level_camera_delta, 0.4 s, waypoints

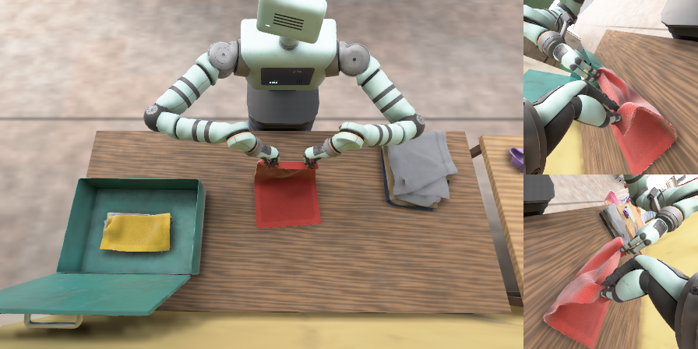R 18 941 373, 0 98 -18, 100 0 -1, 0, tips 12 32 105, 18 43 106, 2 42 106. L 165 942 371, -1 98 -18, 100 0 -1, 0, tips 13 -33 104, 19 -46 107, 4 -31 101. Base. Camera 1135, -1 94 33, 100 1 0

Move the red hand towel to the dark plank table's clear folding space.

R491583584525493501500t506535480i498477487m502488493 L490583600514495500500t505466480i496527486m501503497 B500500500
